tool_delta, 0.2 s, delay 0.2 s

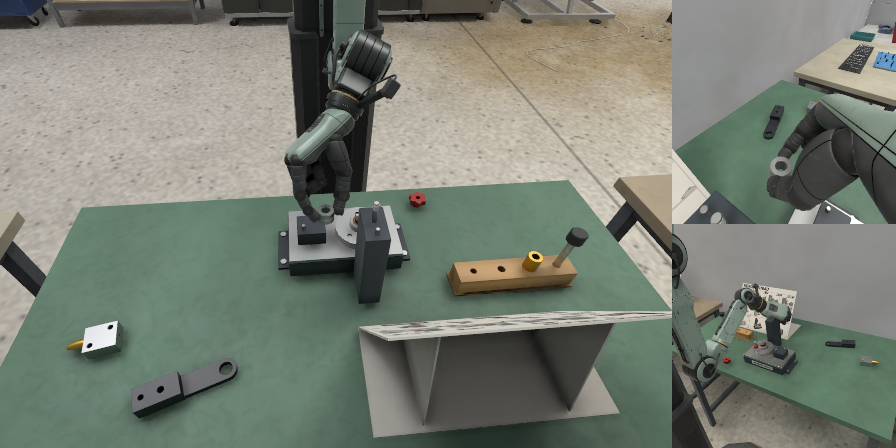R -11 455 456, 18 84 -50, -93 -1 -36, 12, tips 20 35 148, 20 78 150, 8 54 76, -13 52 67. Base. Camera 677, 1 73 68, 100 -2 0

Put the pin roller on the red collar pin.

R460436464489499520488t501509498i501491498m500500500r500500500
